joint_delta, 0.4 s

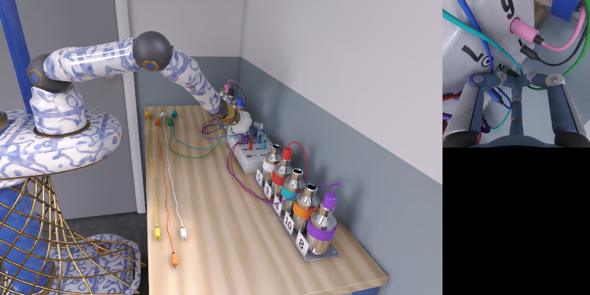R joints 33 70 45 92 -7 -15 -45, 747 65 84, 76 35 -55, 52 20 83, 0, tips 0 -6 131, 7 3 132, -5 4 132. Torso joints 557. Base. Camera 320 -913 559, 25 85 -47, 97 -25 6

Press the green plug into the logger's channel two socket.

R496519498486492500498500t500503498i492496495m508495494
